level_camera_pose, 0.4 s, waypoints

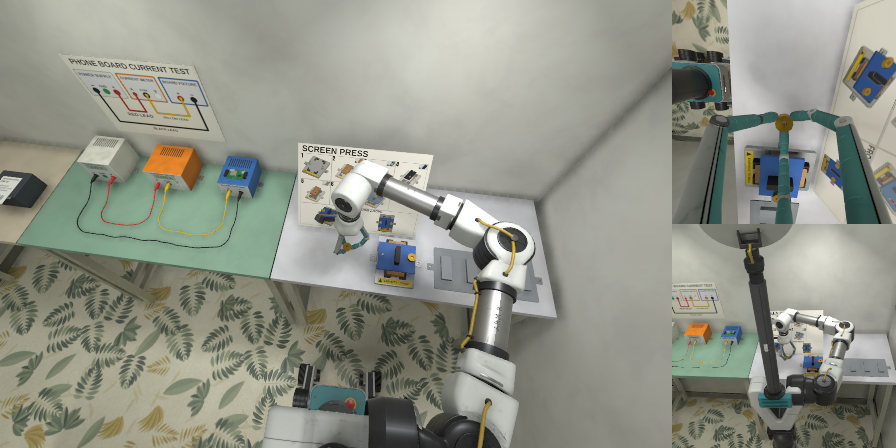R 32 920 443, -1 100 0, 54 0 84, 21, tips 0 -16 198, 15 9 199, -15 9 198. Base. Camera 998, 0 87 50, 100 0 0
R508730361499600500554500584021t500500500i500500500m500500500 B500500500

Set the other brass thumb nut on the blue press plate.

R533732358501600500486500599006t500509497i486492495m514492494
